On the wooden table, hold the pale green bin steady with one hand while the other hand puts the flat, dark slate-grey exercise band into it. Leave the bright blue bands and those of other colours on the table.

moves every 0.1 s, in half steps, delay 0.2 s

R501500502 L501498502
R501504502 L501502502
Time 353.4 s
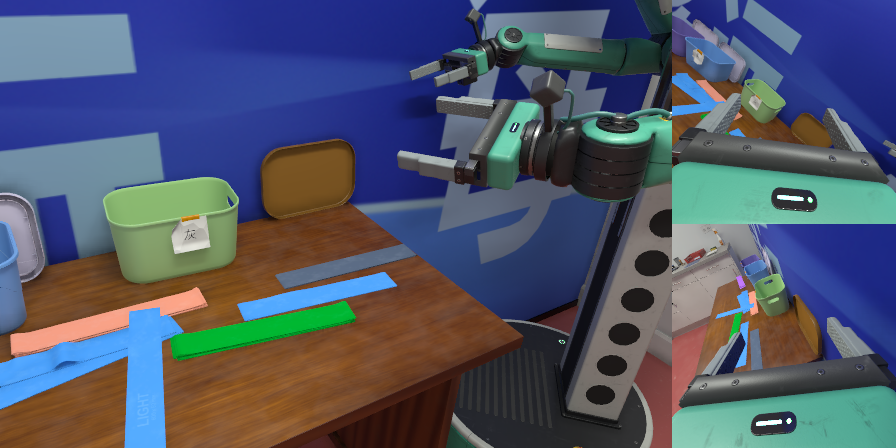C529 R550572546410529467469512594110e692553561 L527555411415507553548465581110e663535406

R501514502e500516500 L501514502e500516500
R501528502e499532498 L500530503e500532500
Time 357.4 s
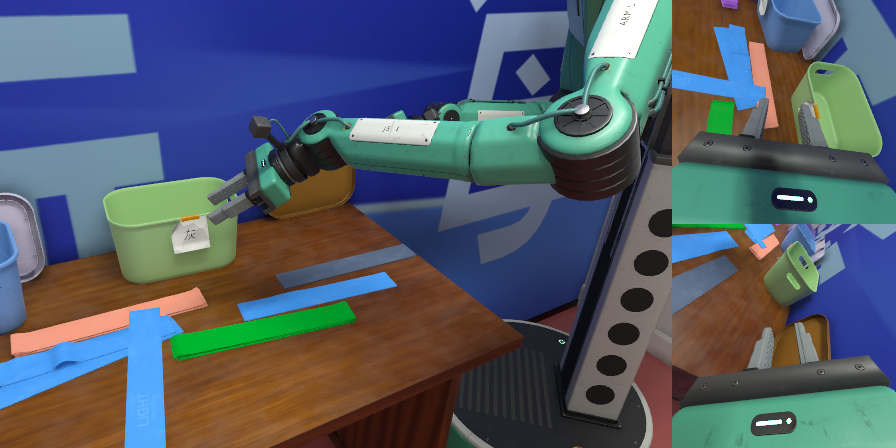C529 R516611519416534458453416528029e651593574 L451603443417556493479481596041e573551392

R469508473531486511500 L429516533493484485500
R469510476531486511500 L431516532493484488500
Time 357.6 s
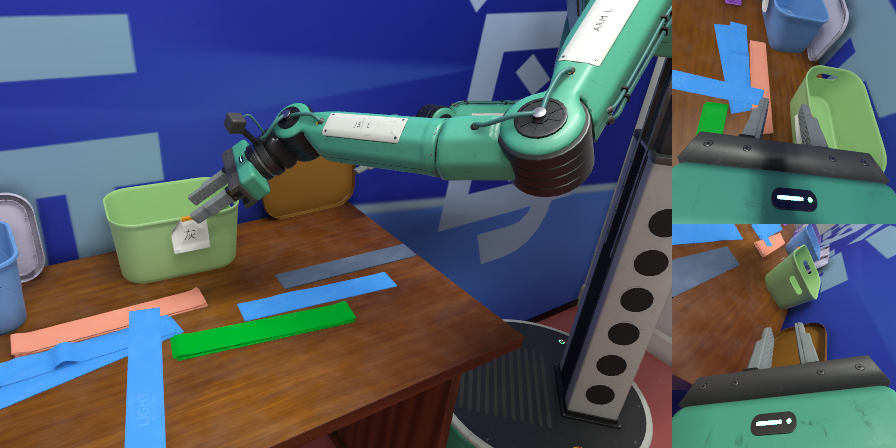C529 R512612516416534458456411515029e646594575 L442605446421560486471484594041e565555401

R471510477530488512500 L438512528493484488500
R477506480523490510500 L452508523494486489500
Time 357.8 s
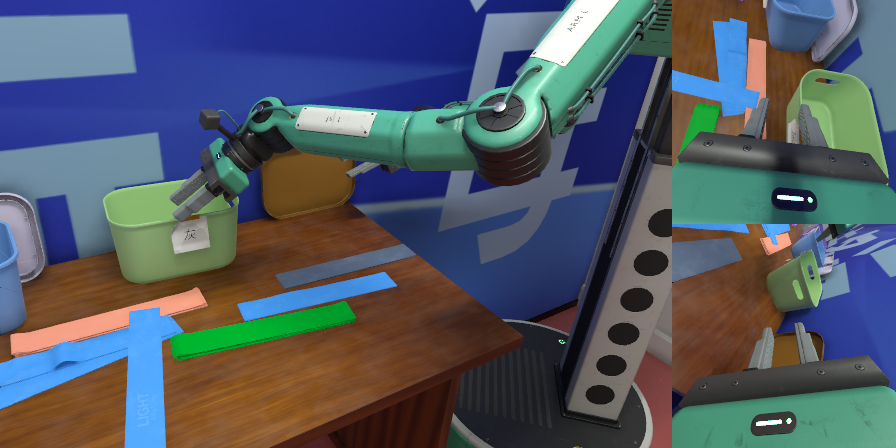C529 R508613513417536458460408501029e640593575 L434607450426564480465488593041e557556411

R485502484516492508500 L467504516498490494500
R495500494508496504500 L486500508
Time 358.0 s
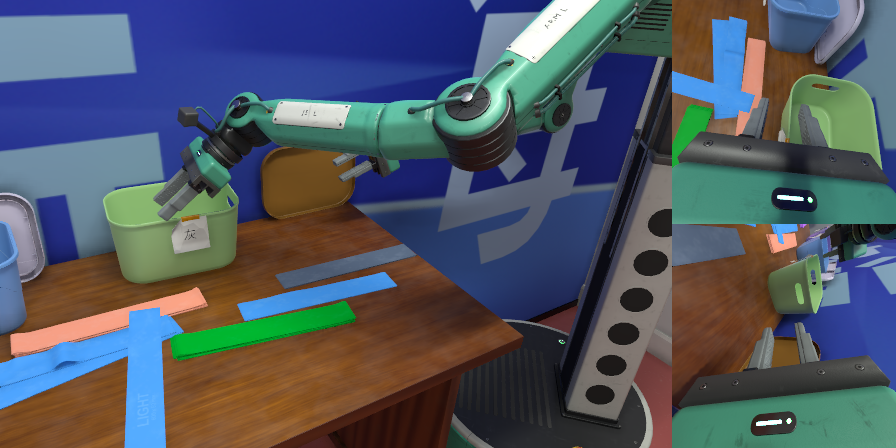C529 R504615510417537458465407487029e633592575 L426609453431567473458493590041e546556426

hold
hold
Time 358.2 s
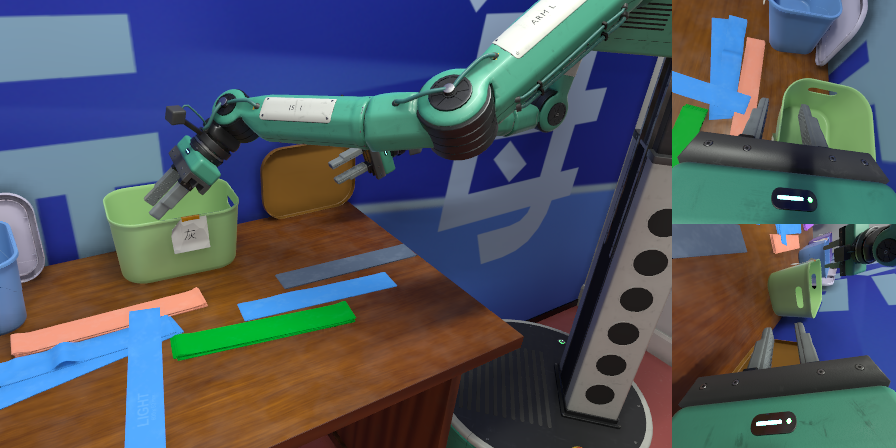C529 R503615509417537458467407483029e632592575 L424609454433568472456494590041e544555429

R503498500500500500500
hold
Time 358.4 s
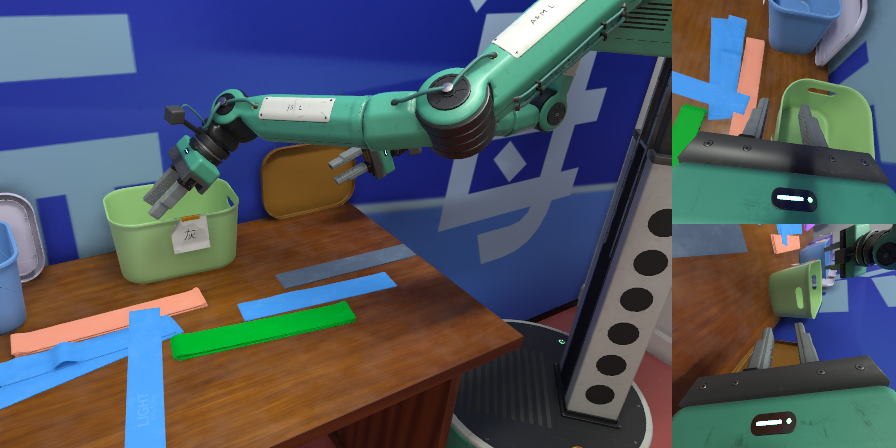C529 R503615509417537458467407483029e632592575 L424609454432568471456494590041e544555430

hold
R502498503 L504496502
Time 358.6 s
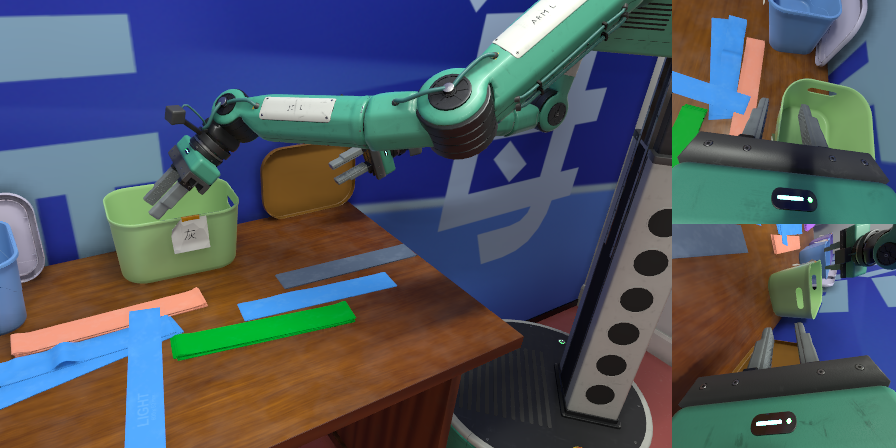C529 R503615509417537458467407483029e632592575 L424609454432568472456494590041e544555430

L505494503
R504496502
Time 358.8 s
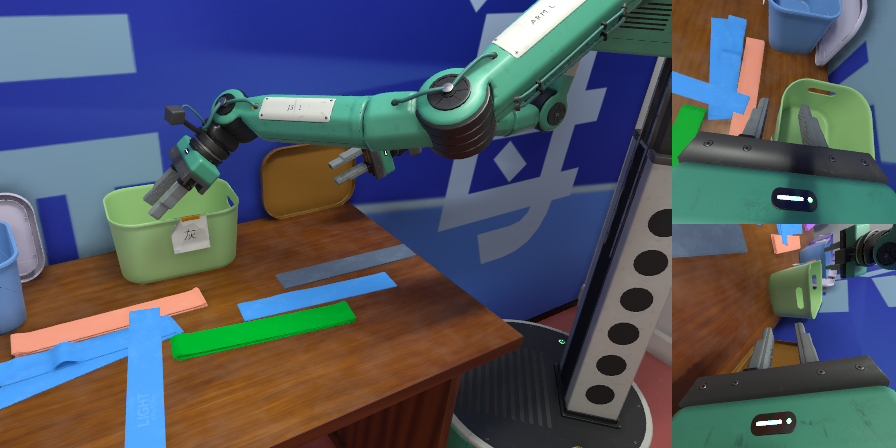C529 R503615509417537458467407483029e631592575 L424609454432568472456494590041e544555430

hold
hold
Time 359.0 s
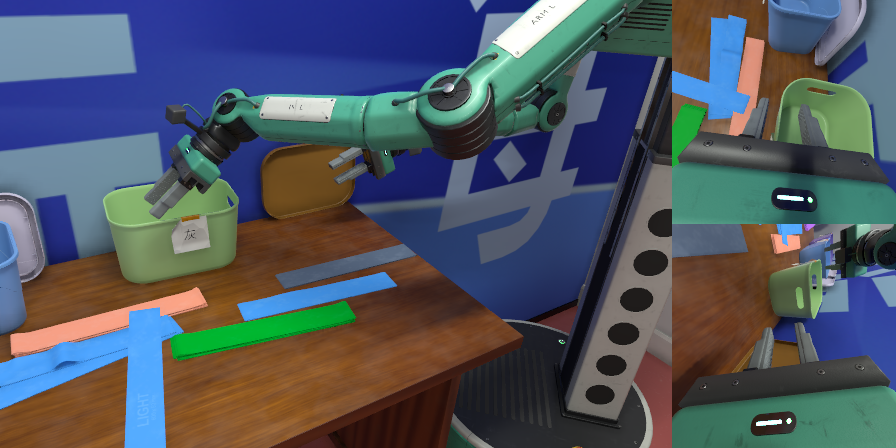C529 R503615509417537458467407483029e631592575 L424609454432568472456494590041e544555430

L497516500499500498500
L492536499
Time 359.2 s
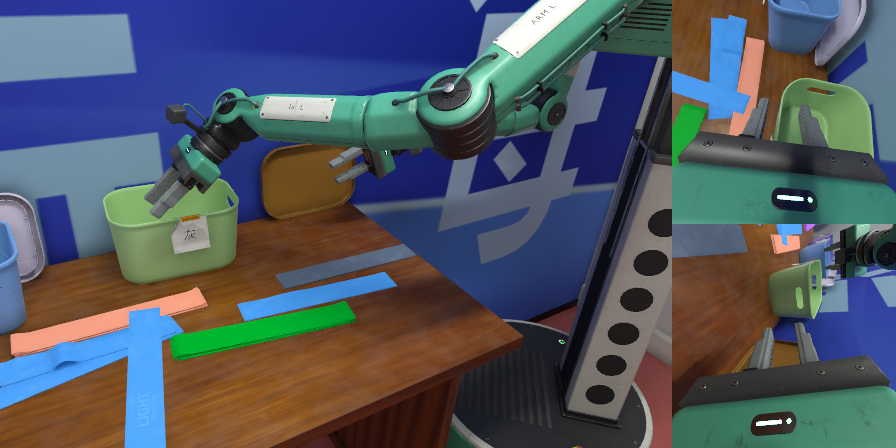C529 R503615509417537458467407483029e632592575 L424609454432568472456494590041e544555429

L490544500
L493540501
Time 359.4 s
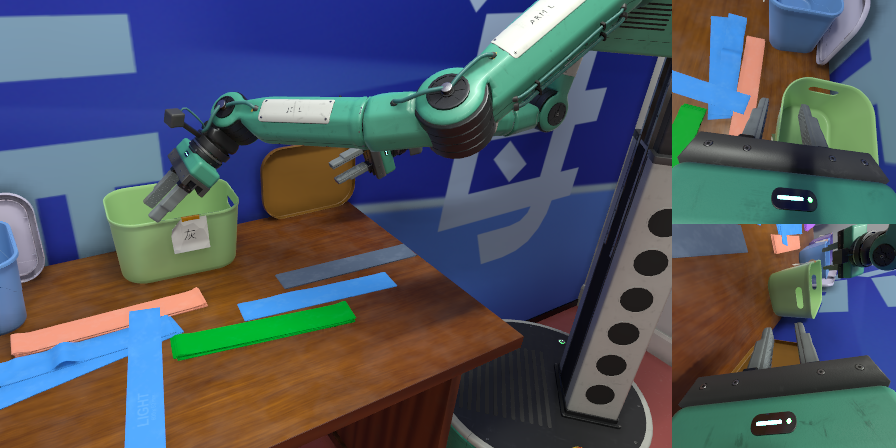C529 R503615509417537458467407483029e632592575 L423613454433568471456495590041e543556432

L494532499
L498524497
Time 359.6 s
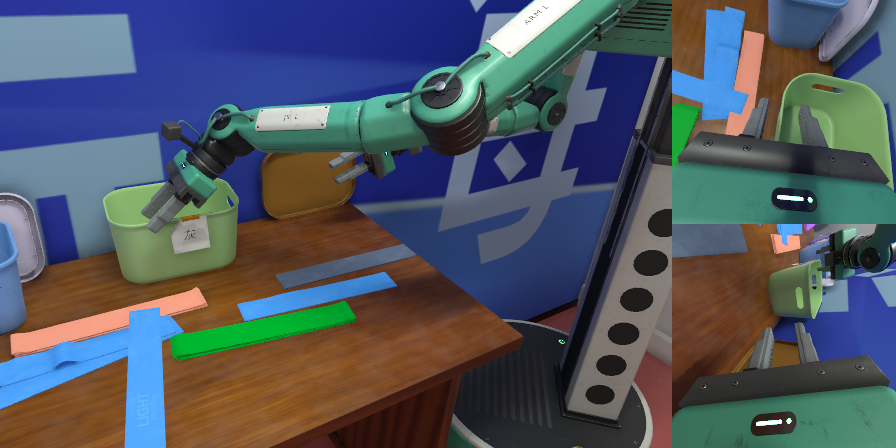C529 R503615509417537458467407483029e632592575 L421618454433568471456495590041e542556436

L500512500
hold
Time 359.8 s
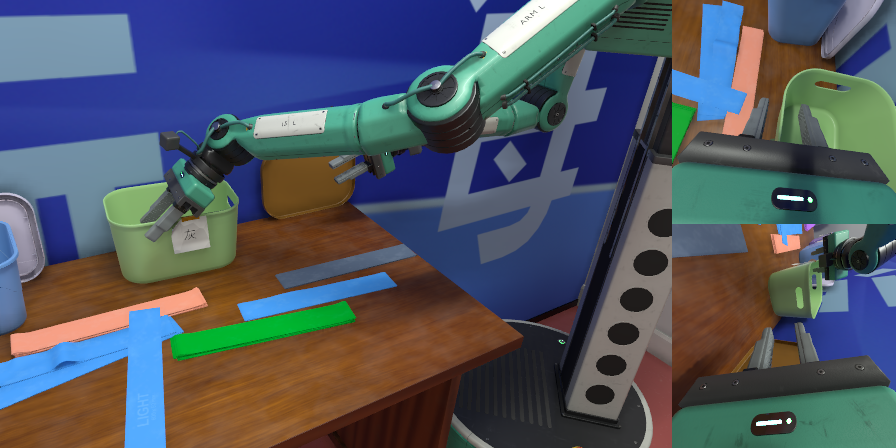C529 R503615509417537458467407483029e632592575 L421622454433568471456495590041e542556438

hold
L504496502500500500460
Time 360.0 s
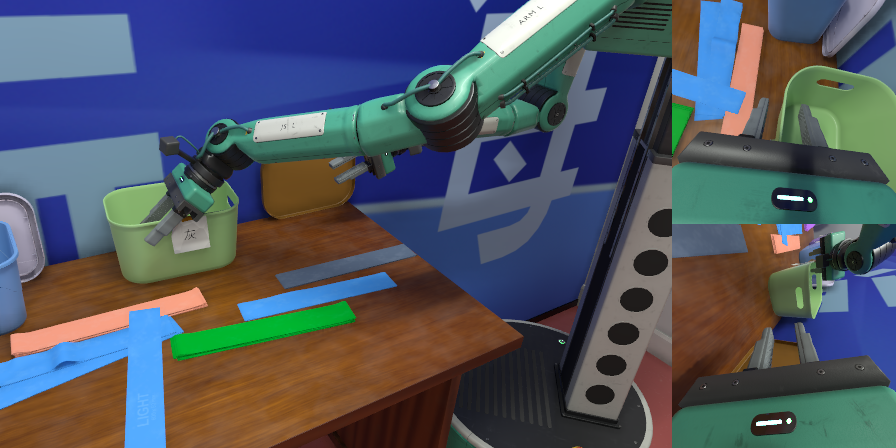C529 R503615509417537458467407483029e632592575 L420622454433568471456495590041e542556439

hold
hold
